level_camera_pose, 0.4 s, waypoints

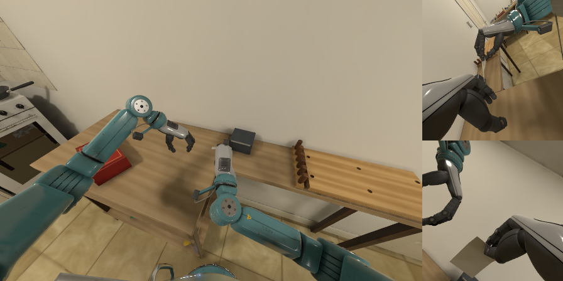R 41 383 359, 8 50 86, 5 -87 50, 0, tips 15 40 124, 22 49 125, 4 51 125. L -122 424 393, 0 100 0, -99 0 -12, 43, tips 15 -16 125, 21 -75 125, 4 -74 125. Base. Camera 581, 0 69 72, 100 0 0
R510596340508550586505413550000t500500500i500500500m500500500 L469606348500600500401500488043t500500500i500500500m500500500 B500500500

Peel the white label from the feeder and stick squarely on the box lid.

R509596339508550586504413550000t502513495i498490496m500496498 L469606348500600500401500488037t500495500i500502500m500502500
